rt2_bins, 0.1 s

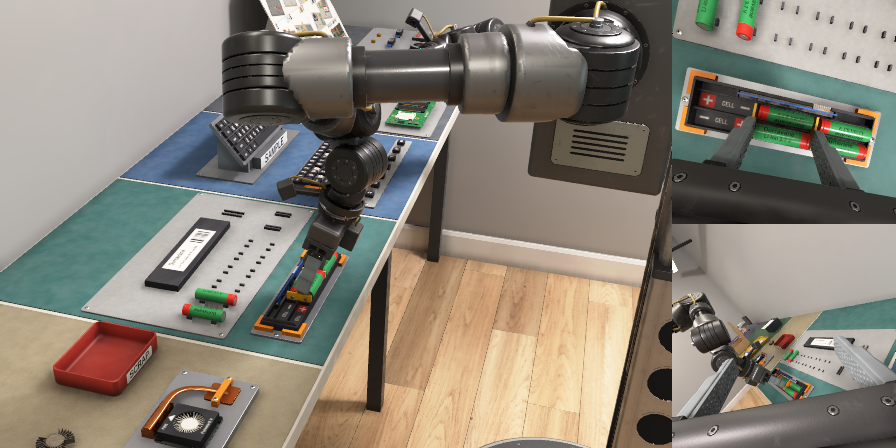R 441 -122 256, 52 85 -7, 77 -51 -39, 110. L 439 205 37, 32 2 -95, 6 -100 0, 64. Camera 25 1271 745, 29 -83 -48, -94 -34 2

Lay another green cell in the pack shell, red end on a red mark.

0 128 128 128 128 128 128 0 128 128 128 128 128 128 72
